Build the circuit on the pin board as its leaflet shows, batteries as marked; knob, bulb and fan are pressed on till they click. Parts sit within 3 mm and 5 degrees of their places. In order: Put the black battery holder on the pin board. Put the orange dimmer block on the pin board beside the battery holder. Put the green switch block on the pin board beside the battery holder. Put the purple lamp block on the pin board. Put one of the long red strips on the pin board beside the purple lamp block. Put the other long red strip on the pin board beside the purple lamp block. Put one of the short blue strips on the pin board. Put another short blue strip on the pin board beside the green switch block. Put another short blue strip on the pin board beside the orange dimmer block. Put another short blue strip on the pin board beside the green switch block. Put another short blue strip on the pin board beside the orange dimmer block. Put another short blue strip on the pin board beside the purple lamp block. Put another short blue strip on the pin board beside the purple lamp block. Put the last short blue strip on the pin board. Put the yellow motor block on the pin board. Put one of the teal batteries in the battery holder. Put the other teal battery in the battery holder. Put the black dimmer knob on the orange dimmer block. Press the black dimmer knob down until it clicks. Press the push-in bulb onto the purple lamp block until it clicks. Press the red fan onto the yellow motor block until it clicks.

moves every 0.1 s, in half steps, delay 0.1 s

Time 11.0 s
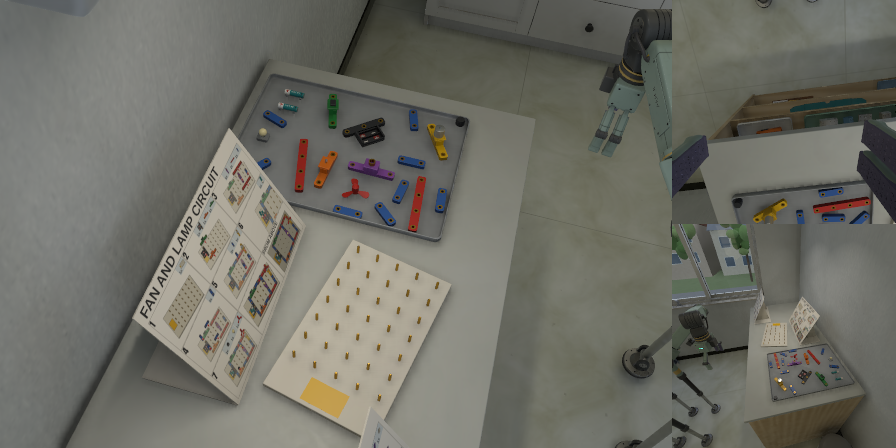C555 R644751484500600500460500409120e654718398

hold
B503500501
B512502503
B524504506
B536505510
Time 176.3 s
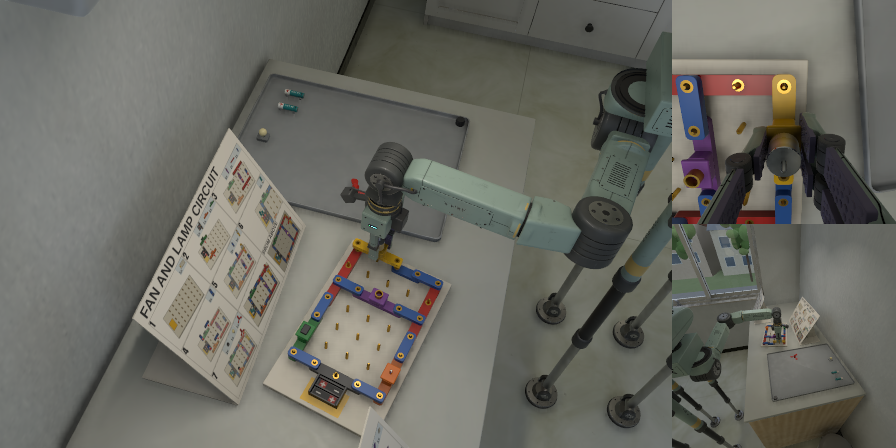C555 R532794440500600500546500589026e618737412

R500482500
R500456500
R499434506
R494430534
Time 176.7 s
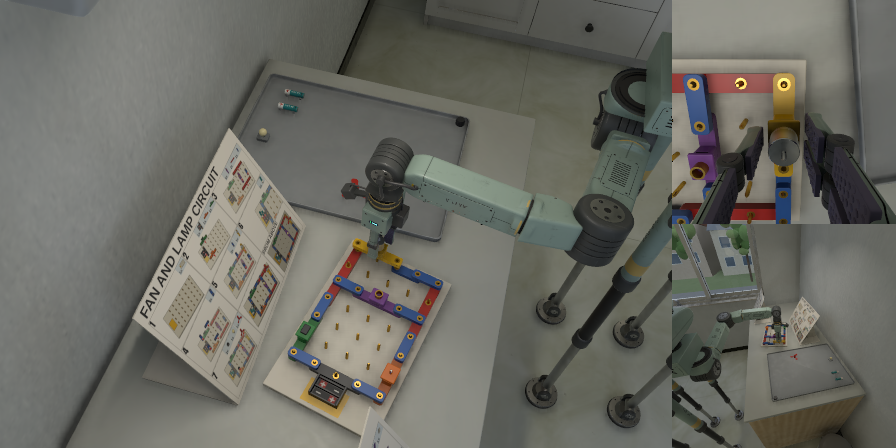C555 R532790440500600500546500589036e618735412

R488440569500498500492
R482464593500496500500
R479484608500496500500
R481498608500496500500
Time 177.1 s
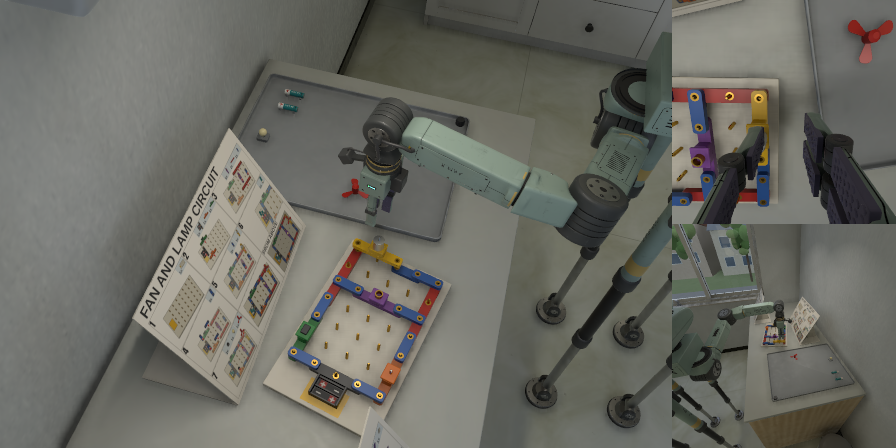C555 R530777454500600500545500589033e612728418

R480500610500496500500
R480500610500494500500
R480500612500494500500
R482500610500496500500
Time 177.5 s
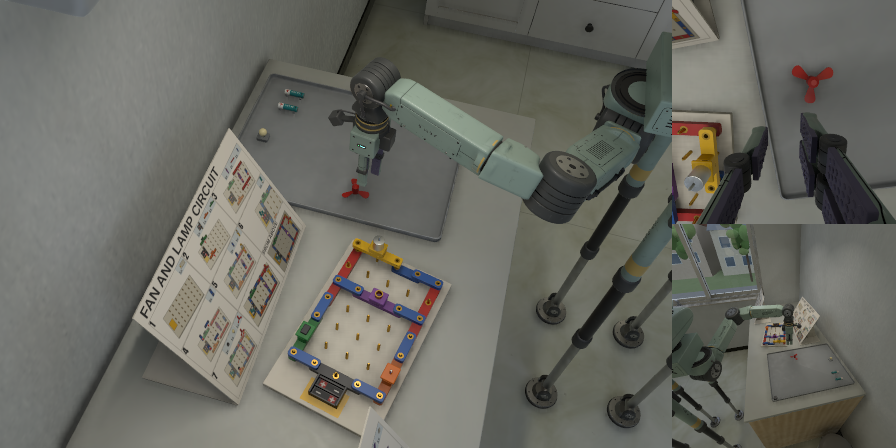C555 R525777477500600500542500591028e600726428

R481500608500496500500
R480500610502496501500
R480500612502496501500
R479500608500496500500
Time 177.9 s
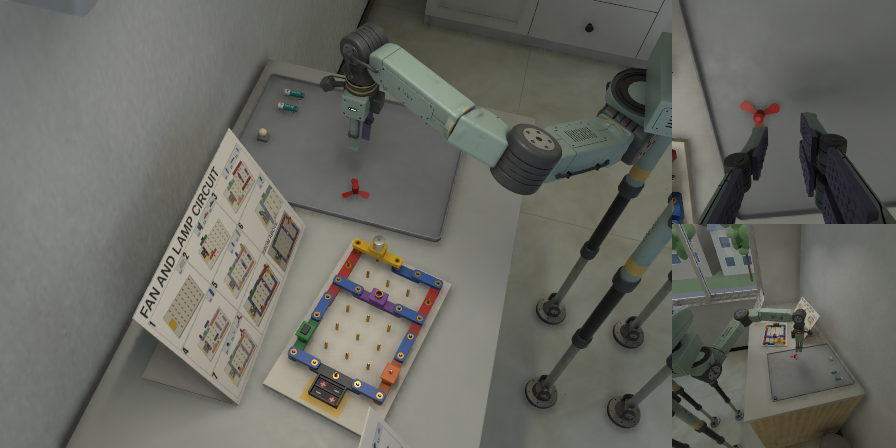C555 R521777502500600500539500592028e588725442

R480500610500496500500
R480500610500494502500
R481500608
R480500610500496502500
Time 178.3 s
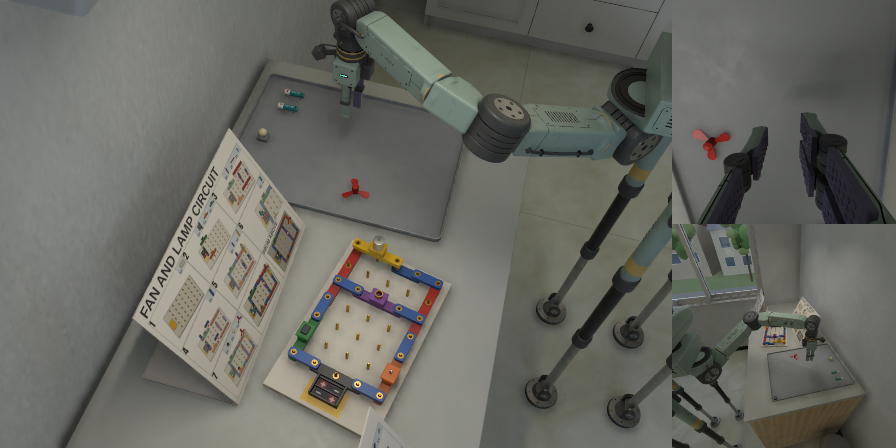C555 R516777525501600500535500594028e578725461

R480502612500494502500
R480500610
R479500608500496502500
R480500610500496502500
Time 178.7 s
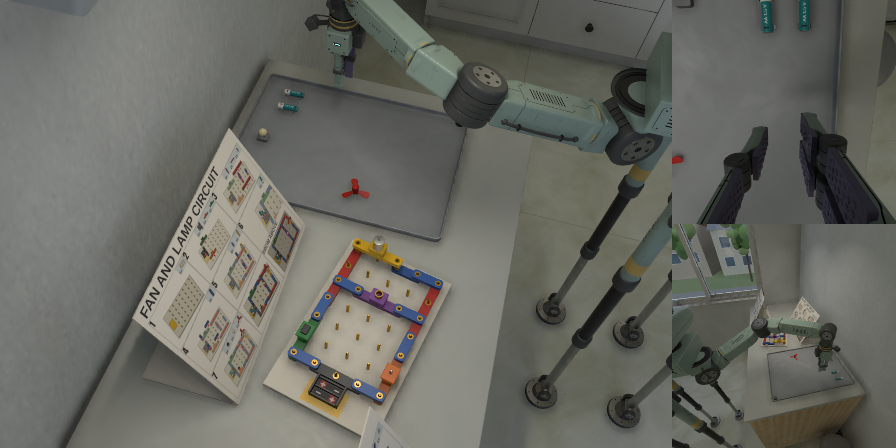C555 R512777549500600499532500595028e573727483

R479502606500496502500
R480500595500496502500
R484500578500496502500
R491502546
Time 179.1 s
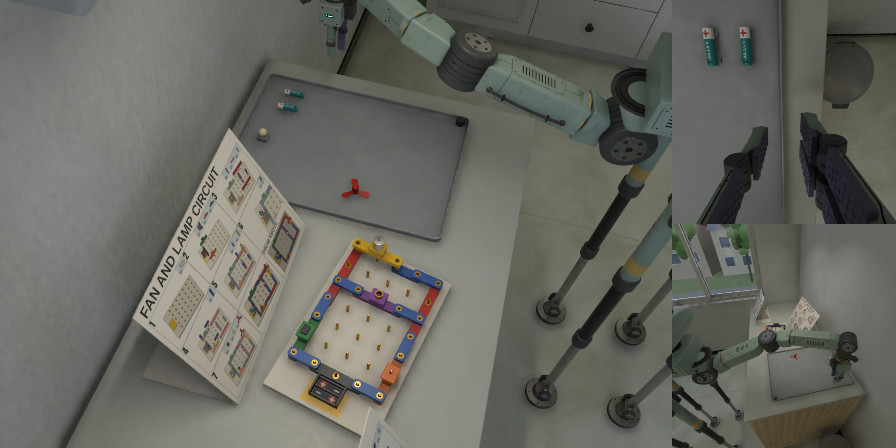C555 R508777572500600500529500596028e574732513

hold
R497500497
hold
hold
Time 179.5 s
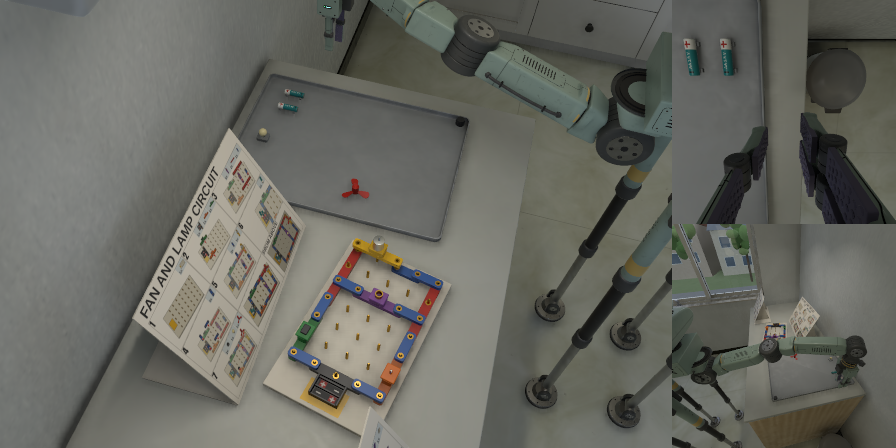C555 R507777578500600500528500596028e576734523

B501501500
B505505500
B513514500
B521524500
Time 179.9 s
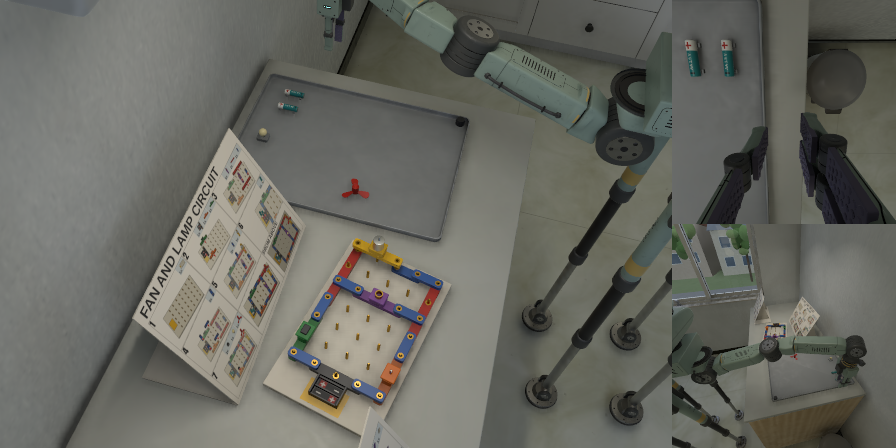C555 R506777577499600500528500596028e575734522

B527530500
B530533500
B527530500
B521524500
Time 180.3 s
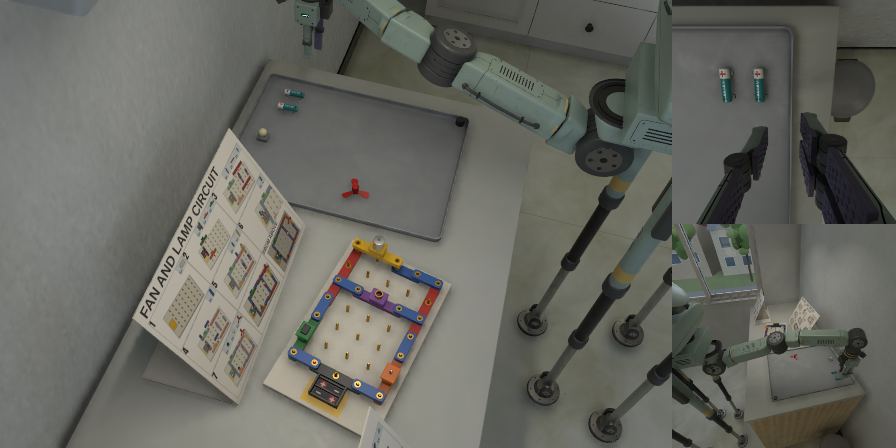C555 R492777569499600500528500596028e562734513

B513515500
R502498501500500500500
hold
R500498502
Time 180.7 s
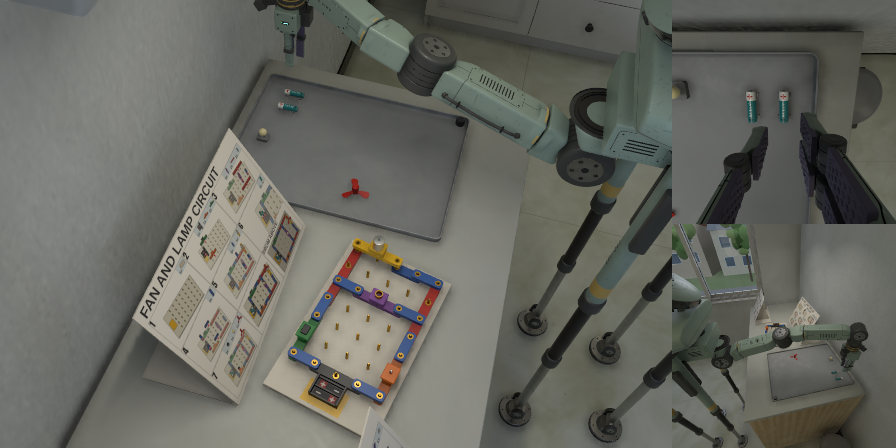C555 R484777563500600500528500596028e554734508

hold
hold
hold
hold
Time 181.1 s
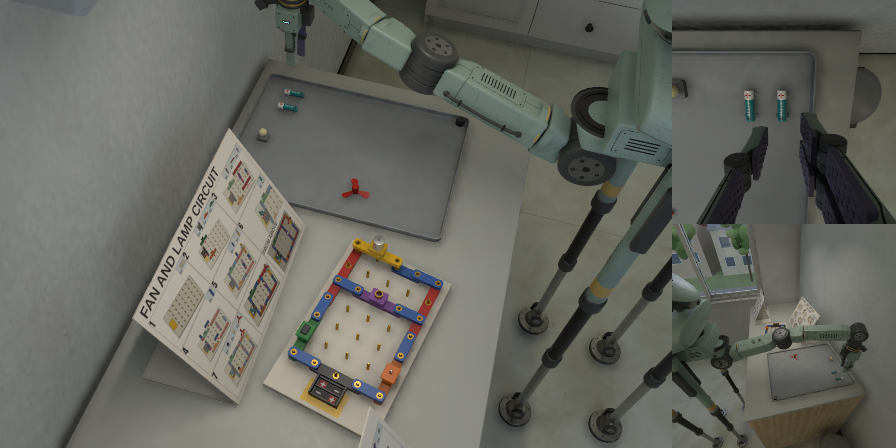C555 R485777564500600500528500596028e554734509

R500522500
R500544500
R500560498
R500562498
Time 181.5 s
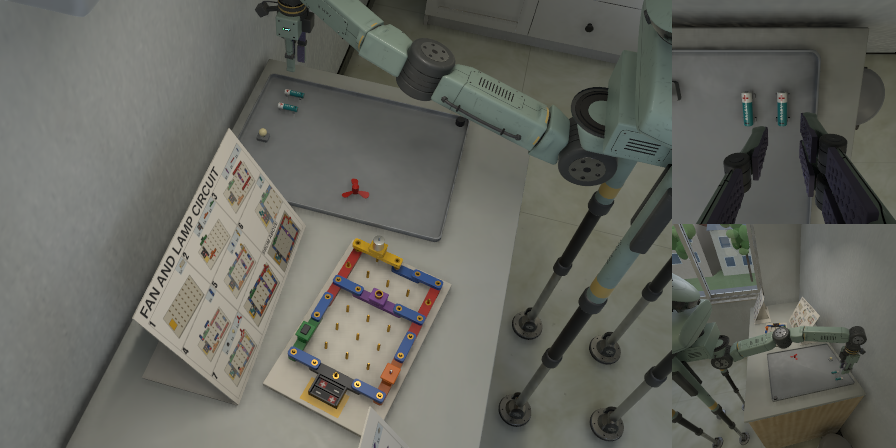C555 R485783564500600500528500596028e553736506

R500560498
R500550498
R500528500
R500510500
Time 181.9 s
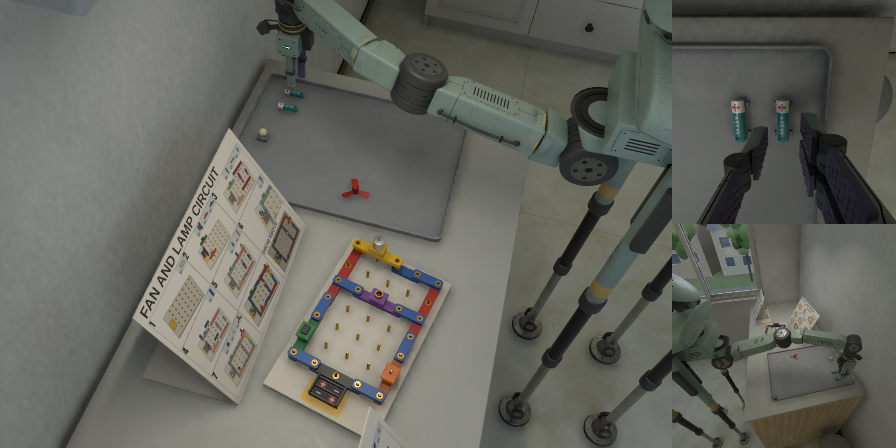C555 R485795563500600500528500596028e550740501

hold
hold
hold
R498524499
R495548497
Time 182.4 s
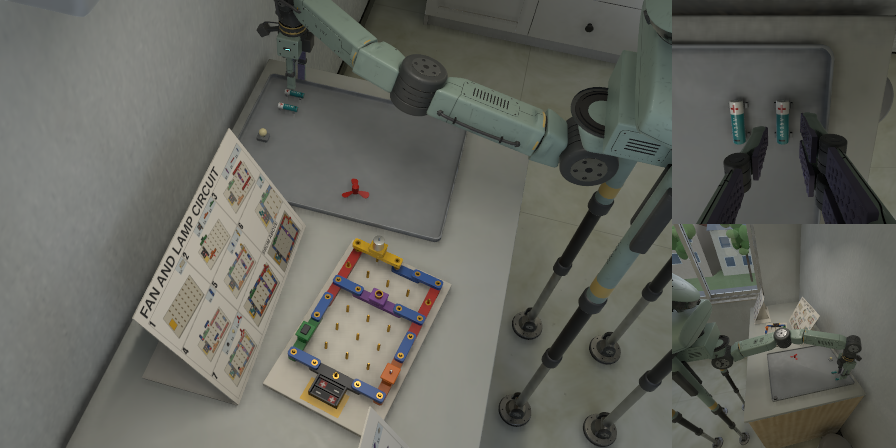C555 R484795563500600500528500596028e550741501

R498550499
R500532500
R500514500
hold
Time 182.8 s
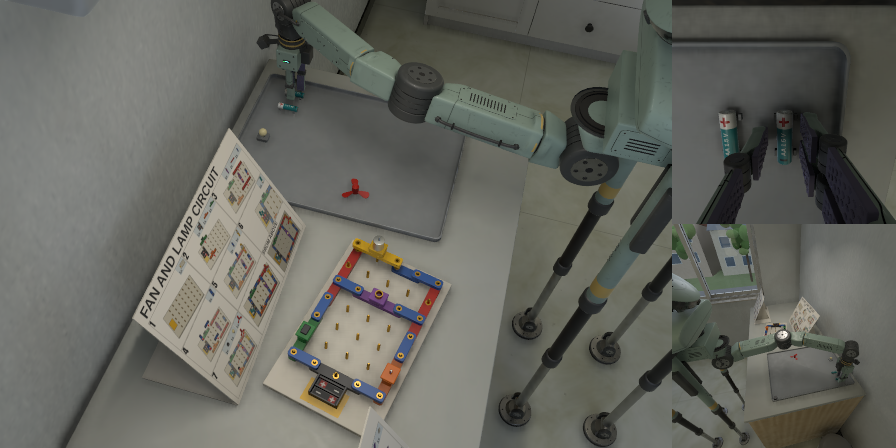C555 R484804563500600500528500596028e549745500

hold
R500500502500500500479
hold
hold
hold
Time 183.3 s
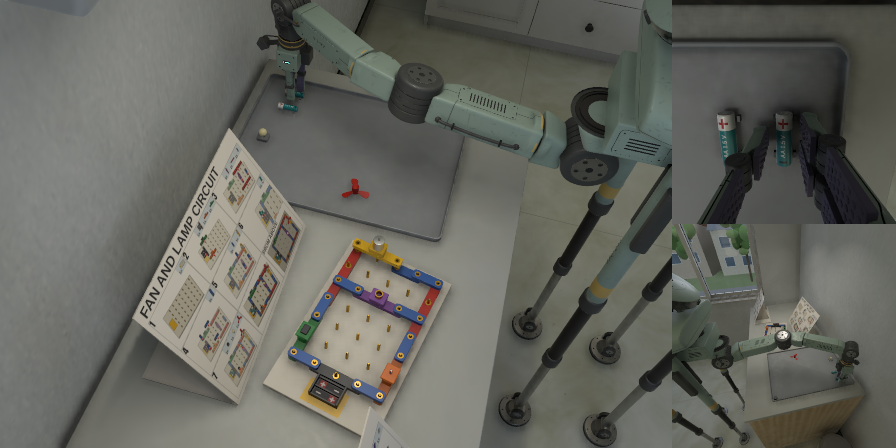C555 R484805563500600500528500596025e549745500

hold
hold
hold
hold
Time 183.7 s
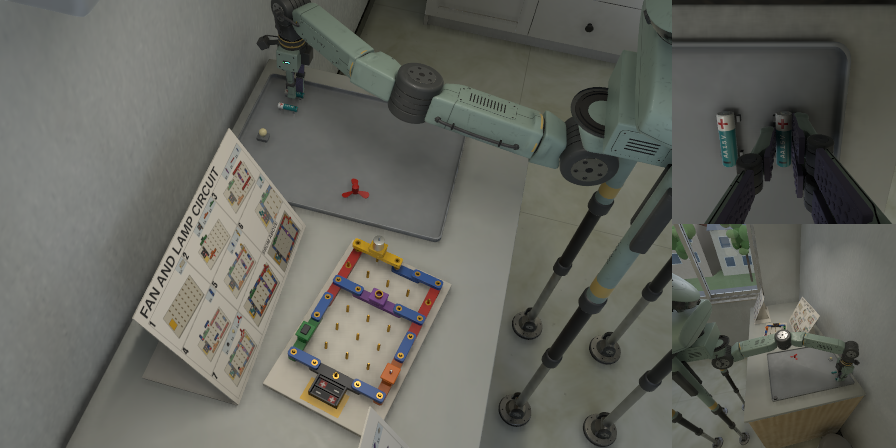C555 R484805563500600500528500596014e549745500

R500498500
R500488500
R500478500
R500464500
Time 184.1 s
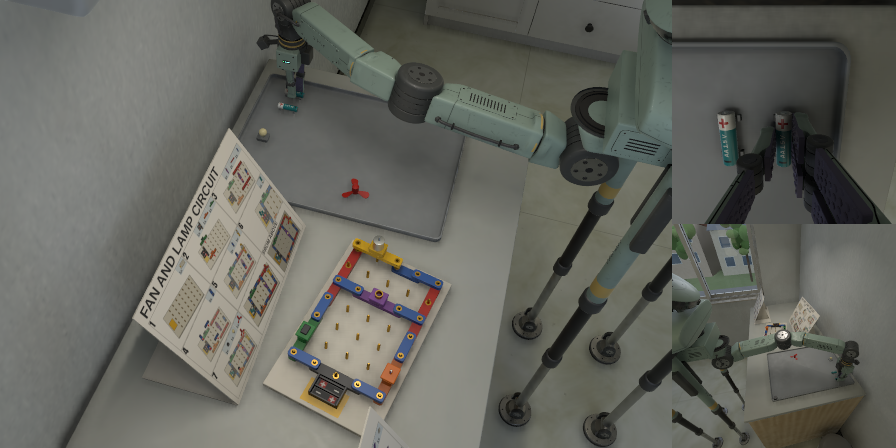C555 R484804563500600500528500596013e549745500

R500458500
R502472500
hold
hold
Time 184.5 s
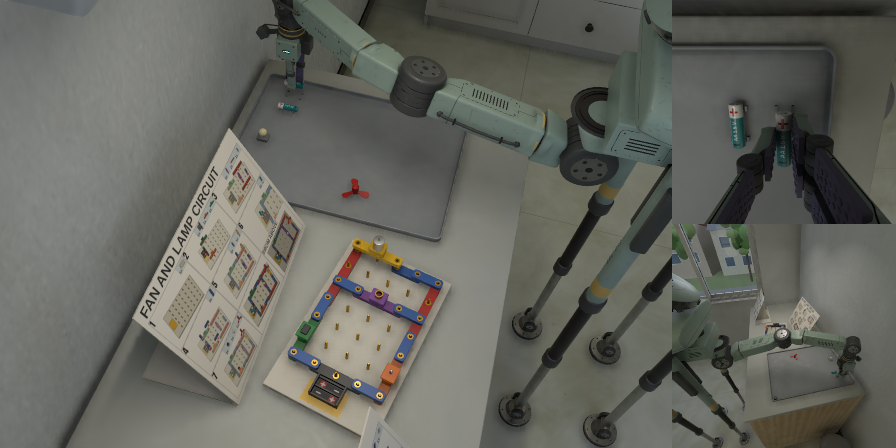C555 R484796563500600500528500596013e550742501

hold
hold
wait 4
R502476483
R504456464
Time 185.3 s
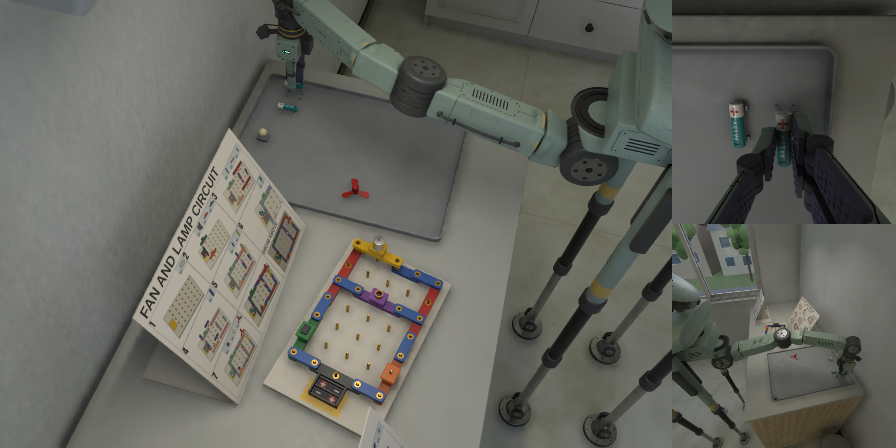C555 R484797563500600500528500596013e550742501

R509458434
R513480408500502500500
R513492394
R513496394502504500500
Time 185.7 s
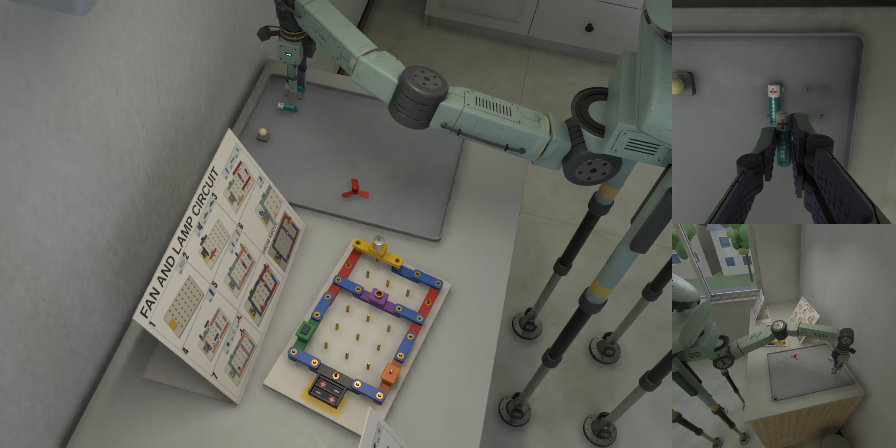C555 R486790550498600500529501596013e548735484

R515498391
R515500391500504498500
R513500394500504498500
R513498392500504500500
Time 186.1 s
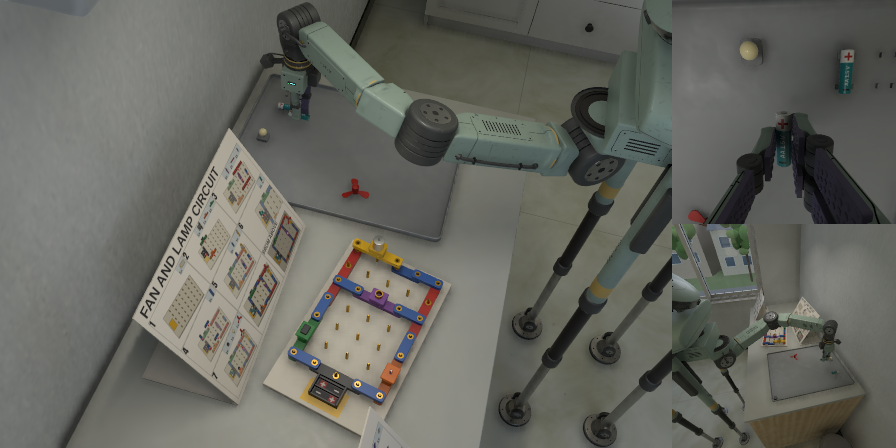C555 R489789527498600501531500595013e550732459

R513498392
R513498392500502500500
R513500394500504500500
R513500394
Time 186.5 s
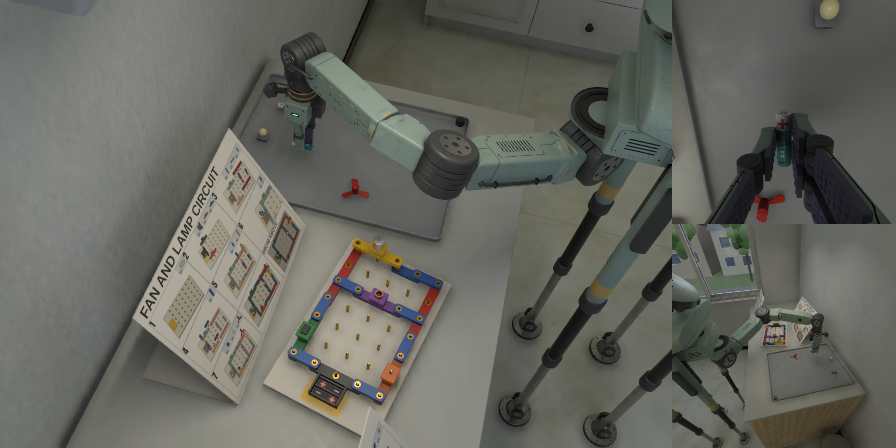C555 R492789503497600501533500594013e558730439

R515500391500504500500
R513498394
R513500392500502500500
R513500394500504500500
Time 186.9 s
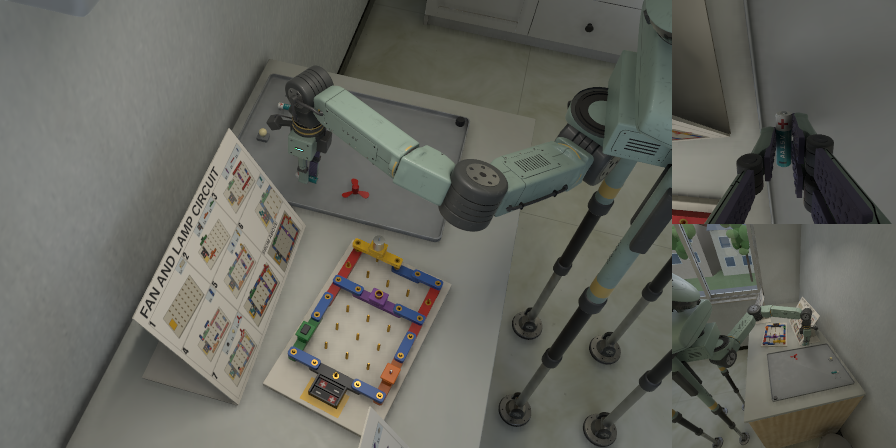C555 R495789480496600502536500593013e568730423

R515500391
R513498394500504500500
R513498392
R513498392498502500500
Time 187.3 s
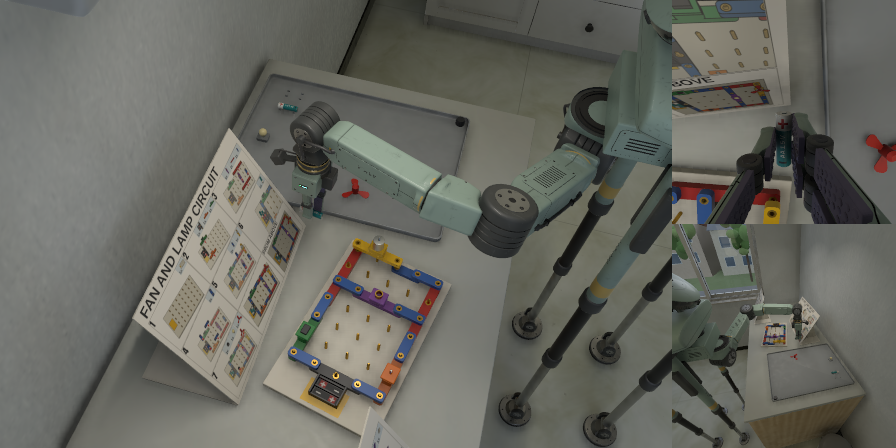C555 R498788457496600502538499592013e579731411

R513498394498504500500
R514500396500504502500
R513500392
R513498394500502500500
